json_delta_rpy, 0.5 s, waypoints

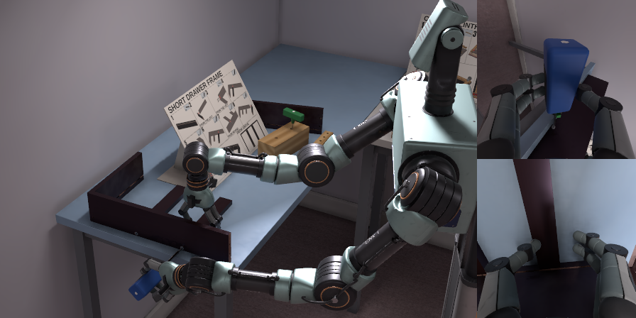R 623 -126 31, -2 -3 -100, -94 35 1, 50, tips 0 -34 145, 12 33 147, -12 34 146. L 713 86 7, 68 -48 -56, 55 -18 82, 36, tips 0 30 146, 12 -23 144, -12 -23 144. Base. Camera 264 1552 1270, 13 -85 -51, -99 -15 0

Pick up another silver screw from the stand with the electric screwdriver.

{"right": {"position": {"x": -10.7, "y": 2.3, "z": -30.4}, "rotation": {"roll": 1.3, "pitch": 5.0, "yaw": 1.1}, "grip": 0.47, "thumb": {"thumb_x": 0.0, "thumb_y": -8.0, "thumb_z": 3.5}, "index": {"index_x": 0.0, "index_y": 0.5, "index_z": 0.1}, "middle": {"middle_x": 0.0, "middle_y": 0.4, "middle_z": 0.1}}, "left": {"position": {"x": 3.5, "y": -4.8, "z": 0.1}, "rotation": {"roll": 1.8, "pitch": 7.4, "yaw": -0.8}, "grip": 0.16, "thumb": {"thumb_x": 0.0, "thumb_y": -42.6, "thumb_z": -22.6}, "index": {"index_x": 0.0, "index_y": 29.7, "index_z": -10.8}, "middle": {"middle_x": 0.0, "middle_y": 29.3, "middle_z": -10.7}}, "base": {"forward": 0.0, "left": -0.1, "turn_left": 0.0}}
